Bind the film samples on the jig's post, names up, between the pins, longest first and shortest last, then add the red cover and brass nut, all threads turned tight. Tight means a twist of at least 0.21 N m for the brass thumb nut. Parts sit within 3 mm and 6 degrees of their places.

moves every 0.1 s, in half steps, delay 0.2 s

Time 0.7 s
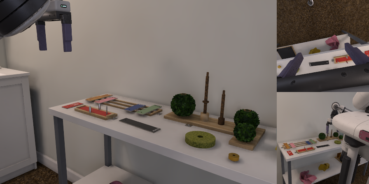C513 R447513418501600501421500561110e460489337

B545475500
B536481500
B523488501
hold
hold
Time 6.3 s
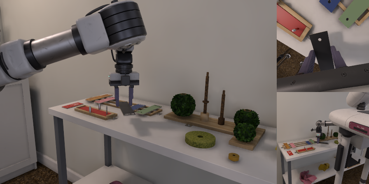C513 R487568468500600500600500503041e492496381

R460500531498602499500e500506536
R460498531498602499500e499504538
R460500531500602500500e493488537
R458500530500602500500e495500536
R458498530498602499500e497506537
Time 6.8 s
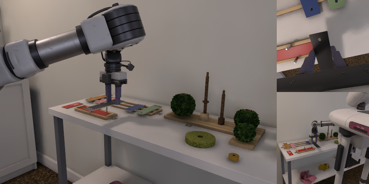C513 R476568476500600500562500422041e491496391

R460500531498602499500e491494540
R460500531499602497500e494504539
R461500528501596498500e495510536
R465500525500586500500
R475500519500564500500
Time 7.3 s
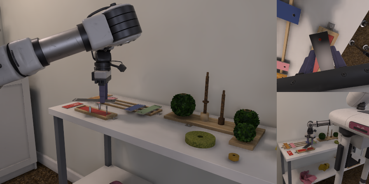C513 R465568485500600500475500403041e490497401

R483500512500540500500
R493500505500518500500
hold
hold
hold
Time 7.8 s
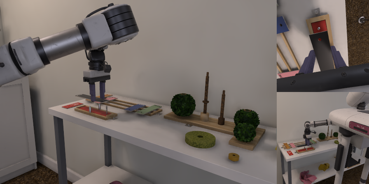C513 R460568488500600500438500422041e488495405

R509502491
R517504484
R519506480
R518506482
R512508490
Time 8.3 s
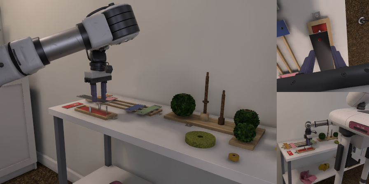C513 R463569486500600500438500421041e489495402

R504508497
R500510500
R500512500
R500520500
R500530500
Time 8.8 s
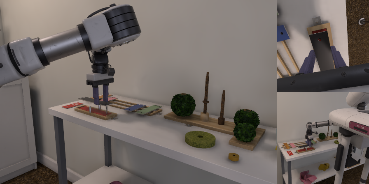C513 R464571484500600500438500421041e490496400

R500536500
R500534500
R500526500
R498518499500502500510
R500508500500502500509
